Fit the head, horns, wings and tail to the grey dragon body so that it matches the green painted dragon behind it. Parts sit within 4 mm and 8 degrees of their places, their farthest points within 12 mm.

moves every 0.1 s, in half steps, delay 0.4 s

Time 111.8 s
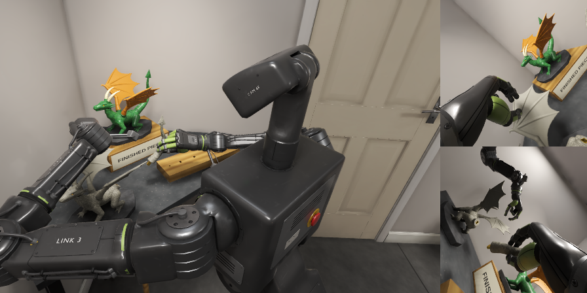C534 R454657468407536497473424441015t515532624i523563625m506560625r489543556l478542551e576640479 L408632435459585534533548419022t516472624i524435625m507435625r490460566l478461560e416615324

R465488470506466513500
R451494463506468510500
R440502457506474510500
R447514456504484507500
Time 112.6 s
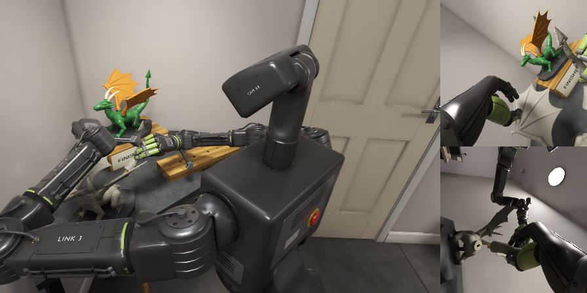C534 R435656451412521458516429432015t515532625i523563625m506560625r489543556l478542551e541640473 L408633435455583533530548418022t516472624i524435625m507435625r490460566l478461560e416615325

R504498502
hold
hold
R503498500
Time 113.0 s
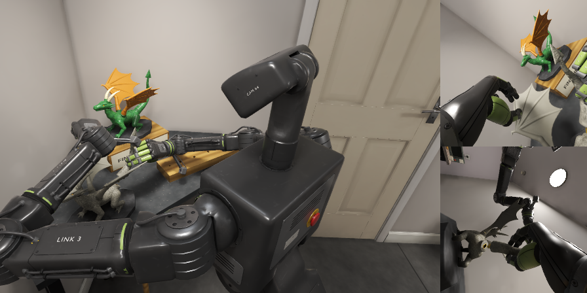C534 R433658448412521458516429432015t515532625i523563625m506560625r489543556l478542551e538642471 L408633435455583533530549418022t516472624i524435625m507435625r490460566l478461560e416615325

R504498502
hold
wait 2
R500500494502502490500
R498502489502504485500
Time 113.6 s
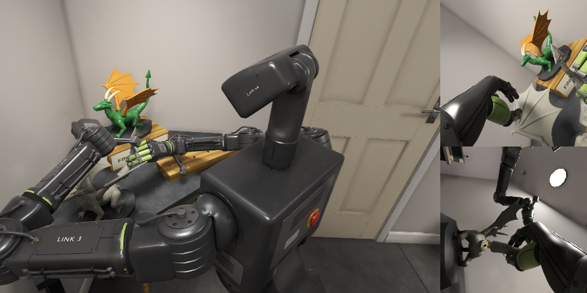C534 R433659448412521458516429432015t515532625i523563625m506560625r489543556l478542551e538642471 L408633435455583533530548418022t516472624i524435625m507435625r490460566l478461560e416615325

R498500489503504489500
R498502491
R499504493
R499504493
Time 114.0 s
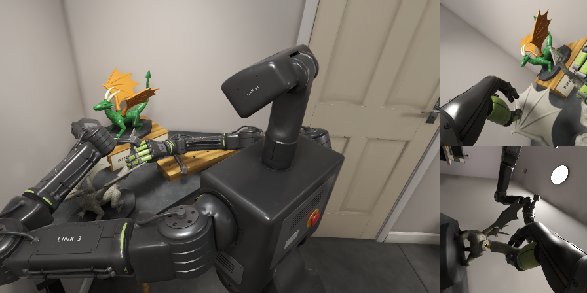C534 R432659448412526459511429431015t515532625i523563625m506560625r489543556l478542551e539641472 L408633435455583533530548418022t516472624i524435625m507435625r490460566l478461560e416615325

R499502496
hold
hold
R503498497
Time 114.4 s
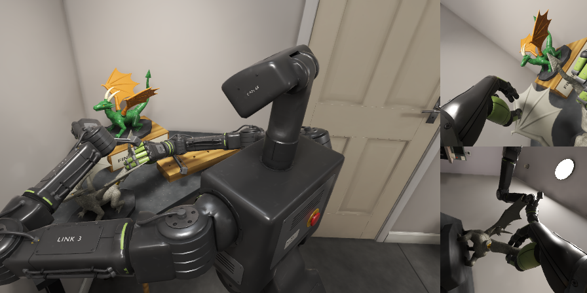C534 R432661446413528460509429430015t515532625i523563625m506560624r489543556l478542551e539641472 L408633435455583533530548418022t516472624i524435625m507435625r490460566l478461560e416615325

L501498499
hold
Rt502514495i500493498
R499500496t503519493i499491498m499493498
R498504491501500499500t503520493
R498504491i498489497m499492497
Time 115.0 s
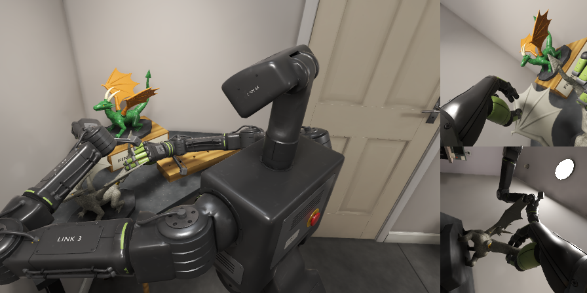C534 R432661446413528460509429430015t515532624i524563625m506560624r489543556l478542551e539641472 L408633435455583533530548418022t516472624i524435625m507435625r490460566l478461560e416615325

R500500494501500499500
hold
hold
R497504494501498501500
R496508490501496501500
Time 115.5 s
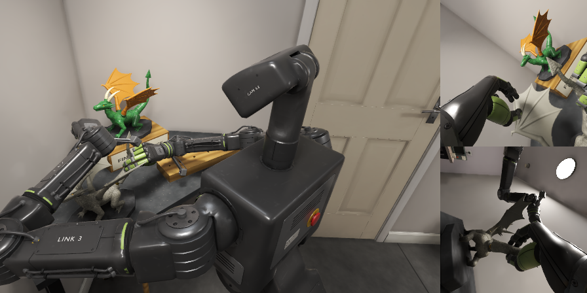C534 R431662445413529461508429430014t515533624i523564626m505559625r489543556l478542551e539641471 L408633435455583533530548418022t516472624i524435625m507435625r490460566l478461560e416615325

R494510487501496501500
R494510487
R496506490
hold
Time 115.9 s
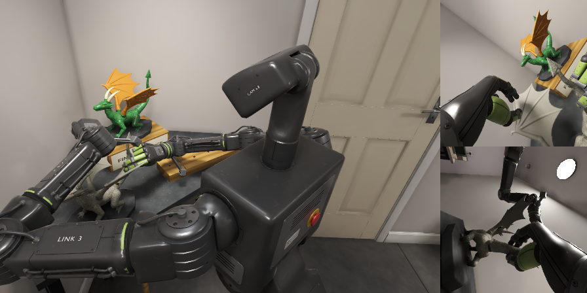C534 R431662444413529460510430429014t515533624i523564626m505559625r489543556l478542551e537641471 L408633435455583533530548418022t516472624i524435625m507435625r490460566l478461560e416615325

R498504491
Rt503519493m500494498
hold
R502502496
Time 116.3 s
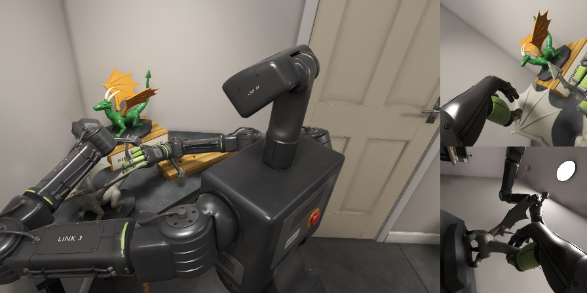C534 R430663444413528459511430429013t515533624i523564626m505559624r489543556l478542551e536642470 L408633436455583533530548418022t516472624i524435625m507435625r490460566l478461560e416615325

R504498499500500500500t502515495i499491497m500495498
Rt501505499i500497499m500498499
Rt500499500i500501500m500501500
Rt500497500i500503500m500503500
Rt500496500i500505500m500505500
Rt500492500i500508500m500510500r500498504l501498503
Rt500494500i500504500m501508500l500499503
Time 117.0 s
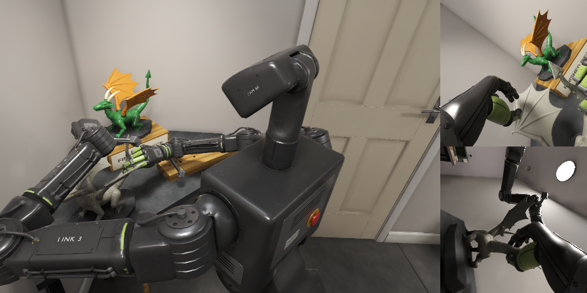C534 R430663444413528459511430430015t515532624i523564625m505560625r489543556l478542551e537642470 L408633435455583533530548418022t516472624i524435625m507435625r490460566l478461560e416615325

Rr500498507l500499504
R504496502r500500504
R512494505r500500504l501498504
R522490510m500500501
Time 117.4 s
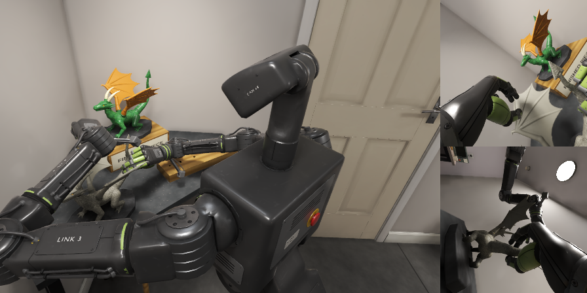C534 R430663443413528459511430430028t514525624i523571626m505568625r490542558l478541553e536642470 L408633435455583533530548418022t516472624i524435625m507435625r490460566l478461560e416615325

R535488515r500500502l501499503
R543484518r500500502
R550486517t501500500
R555488513r500499501
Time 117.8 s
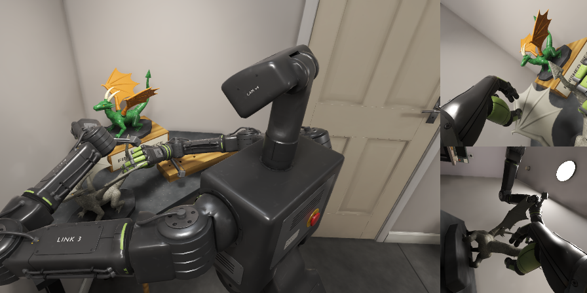C534 R431663444413528459511430429032t514523624i523571625m506571625r490541563l478539557e539642471 L408633435455583533530548418022t516472624i524435625m507435625r490460566l478461560e416615325

R566492505
R577494499
R584496495
R581498492
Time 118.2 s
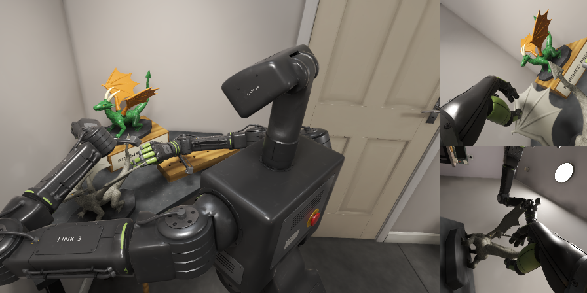C534 R441660447413528459510430429032t515523624i523571625m506571626r490541566l479539559e549641476 L408633435455583533530548418022t516472624i524435625m507435625r490460566l478461560e416615325

R569498490
R550498490
R529500493
hold
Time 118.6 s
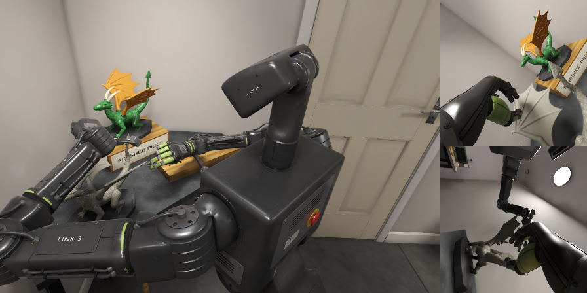C534 R457659447413528459510430429032t515523624i523571625m506571626r490540566l479539559e567640479 L408633435455583533530548418022t516472624i524435625m507435625r490460566l478461560e416615325

R501498499
hold
hold
hold
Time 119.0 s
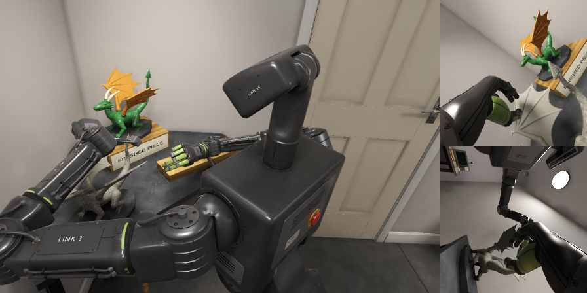C534 R466660446413528459510430429032t515523624i523571625m506571626r490540566l479539559e573639480 L408633435455583533530548418022t516472624i524435625m507435625r490460566l478461560e416615325

hold
hold
hold
hold
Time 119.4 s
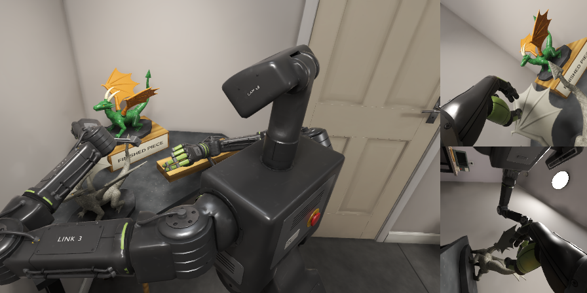C534 R466660446413528459511430429032t515523624i523571625m506571626r490540566l479539559e573639480 L408633435455583533530548418022t516472624i524435625m507435625r490460566l478461560e416615325

hold
hold
hold
hold
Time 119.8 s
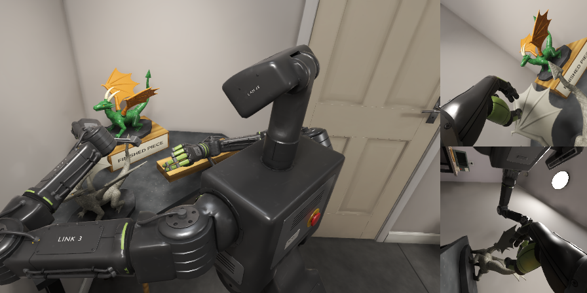C534 R466660446413528459511430429032t515523624i523571625m506571626r490540566l479539559e573639480 L408633435455583533530548418022t516472624i524435625m507435625r490460566l478461560e416615325

hold
